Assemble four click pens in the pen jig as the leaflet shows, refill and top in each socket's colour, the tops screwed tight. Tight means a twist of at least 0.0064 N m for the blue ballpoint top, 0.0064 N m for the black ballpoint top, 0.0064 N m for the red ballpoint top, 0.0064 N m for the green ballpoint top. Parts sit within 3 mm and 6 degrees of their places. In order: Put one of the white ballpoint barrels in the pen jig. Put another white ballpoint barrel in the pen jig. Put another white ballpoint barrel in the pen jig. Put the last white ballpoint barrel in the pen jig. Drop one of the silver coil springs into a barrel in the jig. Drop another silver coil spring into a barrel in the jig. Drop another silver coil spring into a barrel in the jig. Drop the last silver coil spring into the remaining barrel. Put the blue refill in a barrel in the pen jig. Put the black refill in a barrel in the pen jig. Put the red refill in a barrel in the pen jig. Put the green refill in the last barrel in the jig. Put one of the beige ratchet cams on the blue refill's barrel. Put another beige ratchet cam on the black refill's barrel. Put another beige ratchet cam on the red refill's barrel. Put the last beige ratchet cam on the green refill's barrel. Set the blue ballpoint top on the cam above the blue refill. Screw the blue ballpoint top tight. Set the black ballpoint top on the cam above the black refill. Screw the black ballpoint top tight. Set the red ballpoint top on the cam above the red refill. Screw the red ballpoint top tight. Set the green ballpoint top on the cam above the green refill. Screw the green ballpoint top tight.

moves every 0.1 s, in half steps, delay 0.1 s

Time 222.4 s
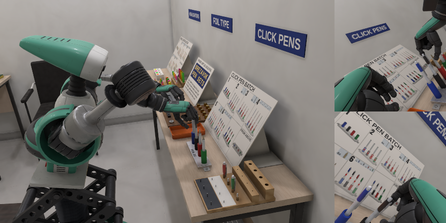C523 R511625508543591499591457499017t515525624i515569625m506544574r490541566l478539559e471554431 L500625560551574455437567540008t515465625i521442625m504441626r488441622l472439610e384599623

R488500517e502498516
R496500520e502500518
R506500519e504502515
R512500518e505504513
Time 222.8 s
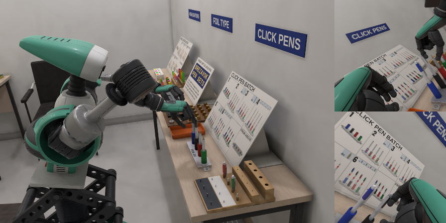C523 R509625510543590499590457498016t515525624i515567625m506544574r490541566l478539559e471554434 L500625559551574455437567540008t515465625i521442625m504441626r488441622l472439610e384599623

R517500510e503502506
R516502502
R517500492
R514500485
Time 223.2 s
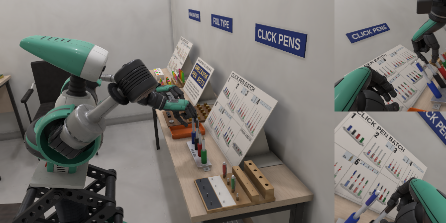C523 R511625513542591499591458499016t515525624i515568625m506544574r490541566l478539559e472555436 L500625560551574455437567540008t515465625i521442625m504441626r488441622l472439610e384599623

R508500483
R502500482
R494498483
R488498484
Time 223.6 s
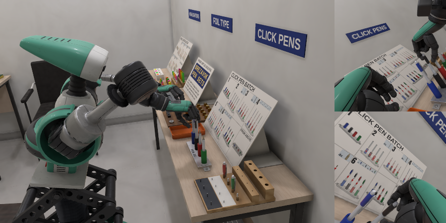C523 R513626510542591499591458499016t515525624i515569625m506544574r490541566l478539559e472555433 L500626560551574455437567540008t515465625i521442625m504441626r488441622l472439610e384599623

R481500492
R480500500
R481500508
R486500515e498494516
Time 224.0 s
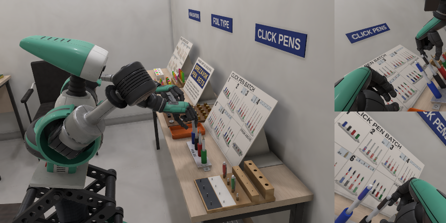C523 R510625508543590499590457499016t515525624i515569625m506544574r490541566l478539559e472555431 L500625560551574455437567540008t515465625i521442625m504441626r488441622l472439610e384599623

R494500519e500494520
R502500518
R508500517
R515502512
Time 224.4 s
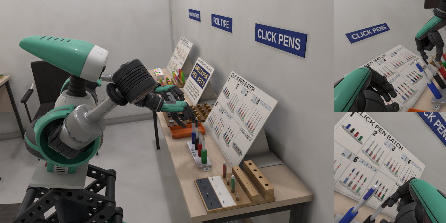C523 R509625511543590499590457499016t515525624i515568625m506544574r490541566l478539559e472554435 L500625560551574455437567540008t515465625i521442625m504441626r488441622l472439610e384599623

R517498506
R518498498
R515500490
R512500483
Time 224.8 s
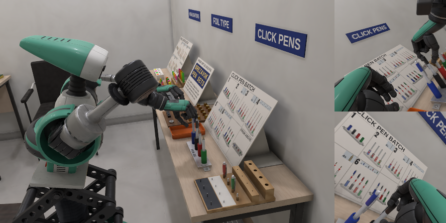C523 R512626512542591499591458499016t515525624i515568625m506544574r490541566l478539559e473555435 L500625560551574455437567540008t515465625i521442625m504441626r488441622l472439610e384599623

R504500480
R498500480502498502500
R502498480501490512500
R510496481499482522500e489504440
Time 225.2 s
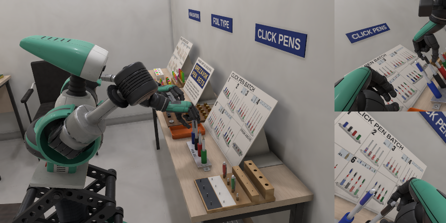C523 R513626509541591500591459499016t515525624i515569625m506544574r490541566l478539559e472556429 L500626560551574455437567540008t515465625i521442625m504441626r488441622l472439610e384599623

R517494490499478528500e489506442
R520494498497476528500
R517494508497474528500
R513494512495474528500
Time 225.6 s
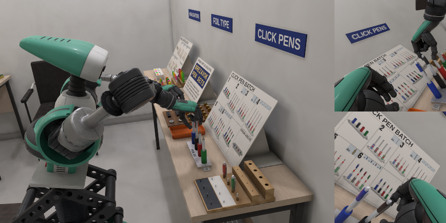C523 R516625507526597503596474512016t515525624i515568625m506544574r490541566l478539559e471557421 L500625559551574455437567540008t515465625i521442625m504441626r488441622l472439610e384599623

R507496513495476530500
R505496513493478525500
R503496508496484516500
hold
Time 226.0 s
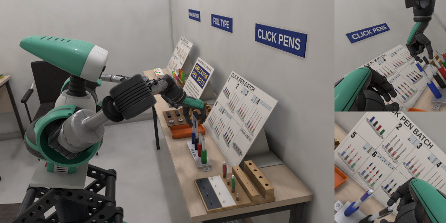C523 R517625510506600502595494529016t515525624i515568625m506544574r490541566l478539559e472560419 L500625560551574455437567540008t515465625i521442625m504441626r488441622l472439610e384599623

hold
hold
hold
Rt500503500i500498500
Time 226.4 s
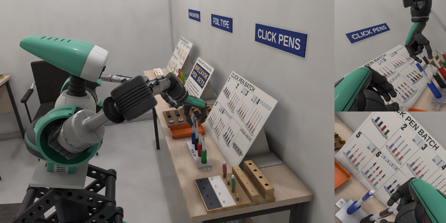C523 R517624510503600501594496533016t515525624i515568625m506544574r490541566l478539559e472560419 L500625560551574455437567540008t515465625i521442625m504441626r488441622l472439610e384599623

Rt500505500i500496500
R502498500t500505500
Rt500505500i500496500
Rt500504500i500496500
Rt500504500i500496500
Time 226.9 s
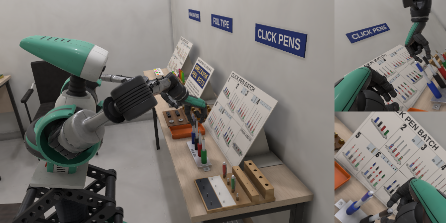C523 R517624510504600501595496532009t515530624i515564625m506544574r490541566l478539559e472561419 L500625560551574455437567540008t515465625i521442625m504441626r488441622l472439610e384599623

Rt499504500i500496500
Rt499504500i500496500
Rt500505500i501496500
Rt500503500i500495500
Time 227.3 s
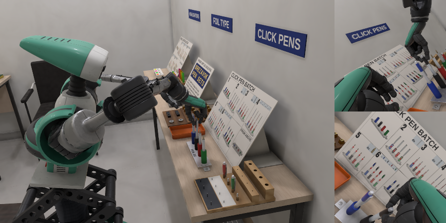C523 R517624510504600501595496532002t515535625i516560625m506544574r490541566l478539559e472561419 L500625560551574455437567540008t515465625i521442625m504441626r488441622l472439610e384599623

R500502500t501504499i501496499
R500504500t501508497i501492497m500500497r500500497l501501498
R500508500t501509497l501501497
R498508500t501511497i501491497m500500497r500500497
